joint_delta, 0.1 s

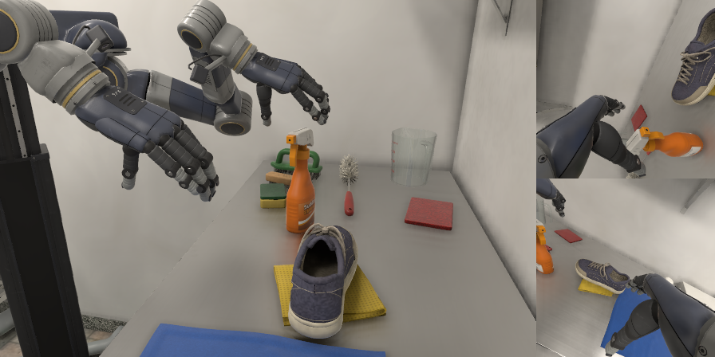R joints -8 86 -59 58 71 -70 18, 543 196 1128, -13 22 -97, 69 72 7, 96, tips 15 -13 123, 21 105 124, 4 106 126, -13 107 122, -28 104 102. L joints 73 74 -52 113 27 -115 20, 403 493 1153, -14 48 -87, -85 -50 -14, 96, tips 15 12 123, 21 -106 124, 4 -106 125, -13 -107 122, -28 -104 102. Torso joints 601. Camera 1031 53 1307, -80 49 -34, 52 85 -1

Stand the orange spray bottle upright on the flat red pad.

Rt500500501i500500500m500500500r500500500l499500499 L533523485518526503497500t500500500i500500500m500500500r500500500l500500501
